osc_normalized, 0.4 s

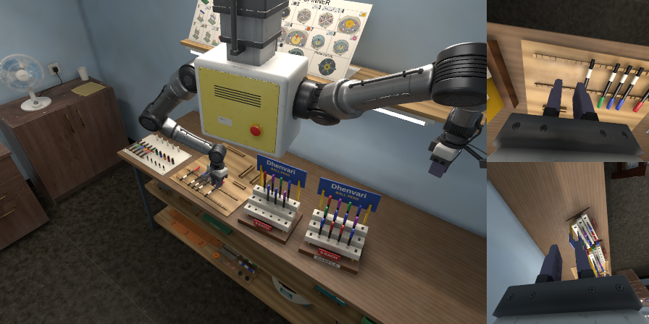R 130 -591 533, 0 0 -100, -94 33 0, 24. L 113 243 120, -14 2 -99, 23 97 -1, 21. Base. Camera -807 -414 1171, 68 37 -63, 48 -88 -1

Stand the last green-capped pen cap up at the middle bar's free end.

[0.000, 0.000, 0.000, 0.000, 0.000, 0.000, 0.48, 0.141, 0.428, -0.103, 0.109, 0.433, 0.008, 0.55, 0.000, 0.000, 0.000]
